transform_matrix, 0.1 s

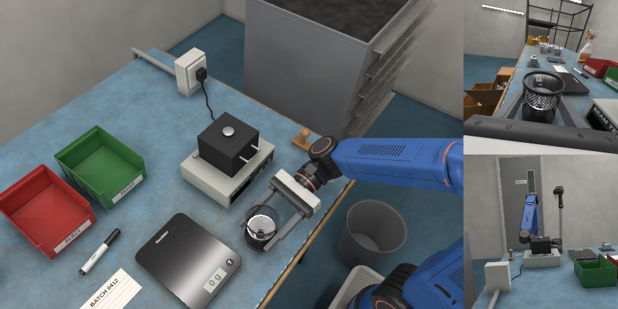R 652 119 47, 15 94 -31, 99 -16 0, 79. Camera 436 483 893, 39 -48 -78, -78 -63 0
matrix: 0.051 0.987 0.153 0.652 0.306 -0.161 0.938 0.119 0.951 -0.001 -0.310 0.047; gripper: 0.079

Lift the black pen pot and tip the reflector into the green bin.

matrix: 0.049 0.987 0.154 0.654 0.307 -0.162 0.938 0.119 0.950 0.001 -0.311 0.075; gripper: 0.069
